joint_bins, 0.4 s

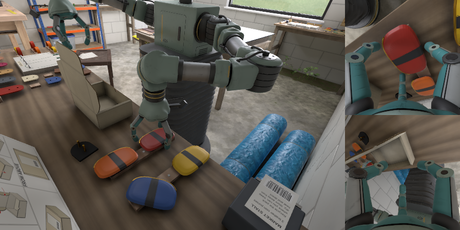R joints 111 35 -93 89 -91 97 -11, 524 -108 1030, 2 37 -93, -80 -55 -23, 73, tips 0 -44 147, 39 22 147, -39 23 147. L joints 83 56 -85 105 -129 110 103, 478 318 823, 0 0 -100, -1 100 0, 105, tips 0 61 147, 52 -30 147, -53 -30 147. Torso joints 262. Base. Camera 768 664 1242, -59 -55 -59, -71 70 6

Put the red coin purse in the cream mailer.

128 128 128 128 128 128 128 131 128 128 128 128 128 128 128 128 128 128 129 128 127 128 127 126 140 128 119 128 118 134 128 138 134 128 128 128 128 128
